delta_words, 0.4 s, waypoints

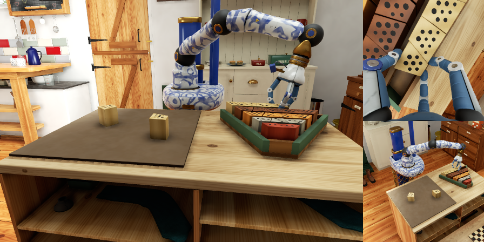R 349 209 818, -33 95 0, 23 8 97, 49, tips 0 -56 147, 17 11 146, -18 12 146. Base. Camera 285, -1 30 95, 100 2 0

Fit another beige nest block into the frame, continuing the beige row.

R away 1 tipaway 0 open 16t500505499i513508502m487506501 B500500500
